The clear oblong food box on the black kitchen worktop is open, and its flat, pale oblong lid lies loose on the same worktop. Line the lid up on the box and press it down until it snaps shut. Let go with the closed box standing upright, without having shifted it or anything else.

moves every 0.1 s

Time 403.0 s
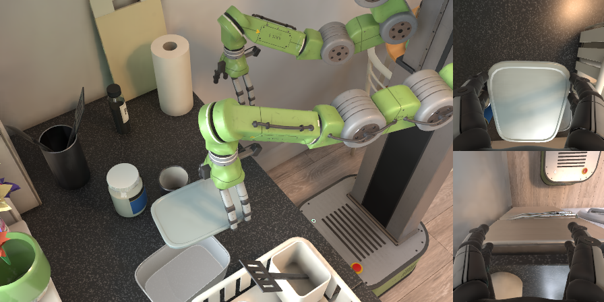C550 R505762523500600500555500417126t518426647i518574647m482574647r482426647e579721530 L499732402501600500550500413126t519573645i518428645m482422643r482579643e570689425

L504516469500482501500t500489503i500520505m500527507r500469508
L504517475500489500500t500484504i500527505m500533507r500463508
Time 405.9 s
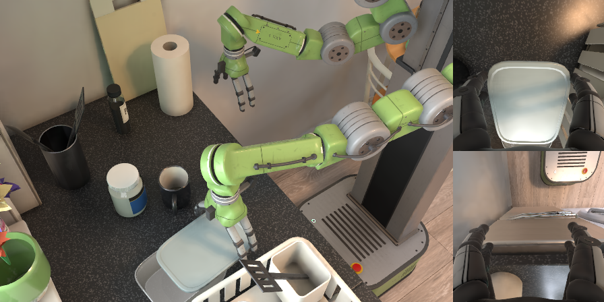C550 R505762523500600500555500417126t518426647i518574647m482574647r482426647e579721530 L499747391500600500566500425126t519575645i518426645m482420642r482582641e571692419

Lt500513492i500486492m500485492r500513492
Li500488493m500488493r500510494
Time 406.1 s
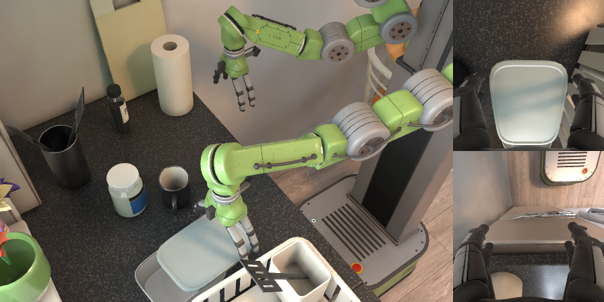C550 R505762523500600500555500417126t518426647i518574647m482574647r482426647e579721530 L499747391500600500566500424126t519582641i518419643m482413638r482587638e571692419

Lm500495496r500504497
Lt500501499m500501500r500499501
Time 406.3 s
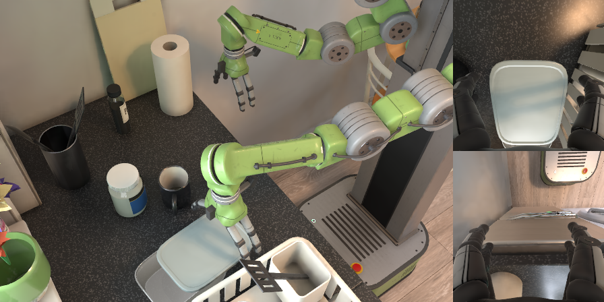C550 R505762523500600500555500417126t518426647i518574647m482574647r482426647e579721530 L499747391500600500566500424126t519588638i518413639m482407634r482592635e571692419

Lm500503501r500497502
L502497500m500503503r500496503
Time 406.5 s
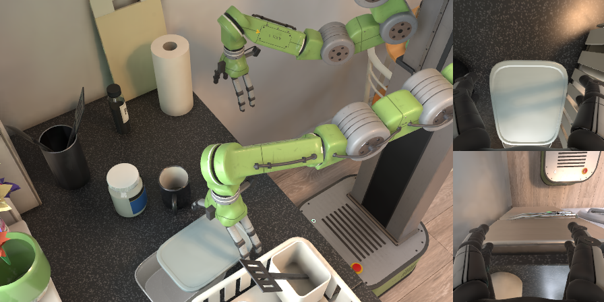C550 R505762523500600500555500417126t518426647i518574647m482574647r482426647e579721530 L499747391500600500566500424126t519587638i518412638m482409635r482590636e571692419

L502491500m500504503
L503486500m500503503
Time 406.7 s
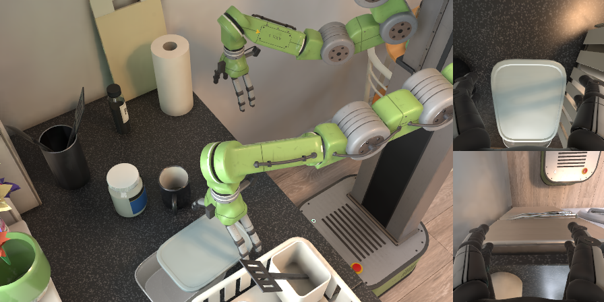C550 R505762523500600500555500417126t518426647i518574647m482574647r482426647e579721530 L499745391500600500566500424126t519587638i518412638m482411637r482588637e571691419

L503482500
L502483500
